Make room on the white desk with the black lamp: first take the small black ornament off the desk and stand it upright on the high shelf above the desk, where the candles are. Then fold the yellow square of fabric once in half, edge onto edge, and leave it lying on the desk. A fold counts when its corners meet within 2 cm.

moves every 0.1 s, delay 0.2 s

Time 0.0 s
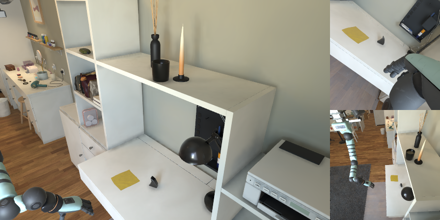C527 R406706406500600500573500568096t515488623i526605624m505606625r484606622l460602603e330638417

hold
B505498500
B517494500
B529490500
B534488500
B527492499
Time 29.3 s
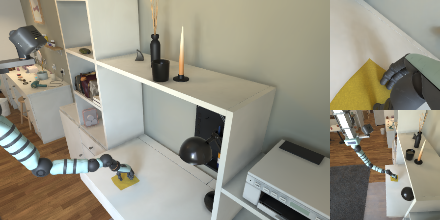C527 R437759519500600500580500560031t515523624i522570625m505569625r487570622l467570609e343693468

Rt500504500i500495500m500495500r500495500l501495500
Rt500504500i500495500m500495500r500495500l501495500
Rt500504500i499495500m500495500r500495500l501495500
Rt500505500i499495500m500495500r500495500l501495500
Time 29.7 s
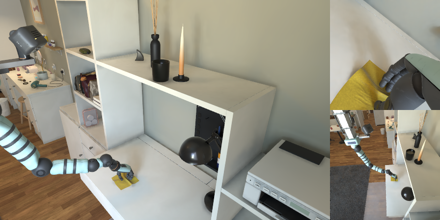C527 R437759519500600500580500560022t515527624i522565625m505564625r488565622l468565609e343693468

Ri499495500m500495500r500495500l501495500
Rt500505500i499494500m500495500r500495500l501495500
Rt500505500i499494500m500495500r500494500l501495500
Rt500505500i499494500m500495500r500494500l501495500
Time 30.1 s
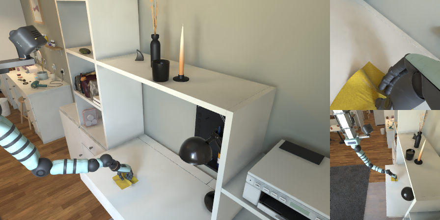C527 R437759519500600500580500560010t515532624i521558626m505557625r488558622l470558609e343693468

Rt500505500i499494500m500495500r501494500l501495500
Rt500505500i499494499m500495500r501494500l501495500
Rt500505500i499493499m500495500r501494500l501495500
Rt500506500m500494500l501495500
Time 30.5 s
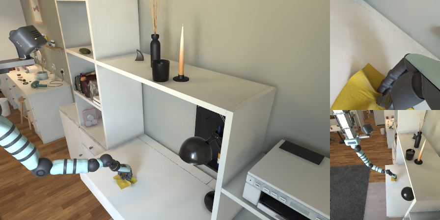C527 R437759519500600500580500560000t515537625i521552626m505552626r489552622l471553610e344693468

hold
Rt500508497i500495498m500497498
Rt501514495i499493497m500496497
Rt501515495i499493497
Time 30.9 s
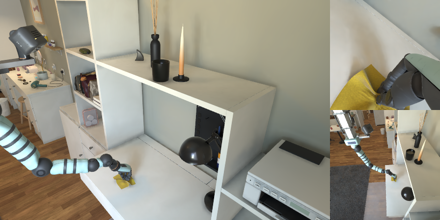C527 R437759519500600500580500560000t515537626i521550625m505549627r489547622l472548610e344693468

hold
hold
R506499505
R512497511
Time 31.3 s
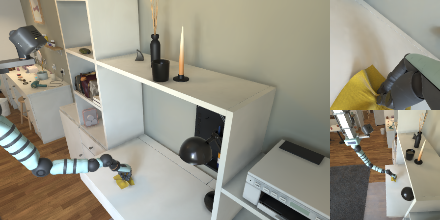C527 R437759519500600500580500560000t514536626i521549625m505548625r489547622l472548610e344693468

R518497516
R519498518
R520499519
R520498519
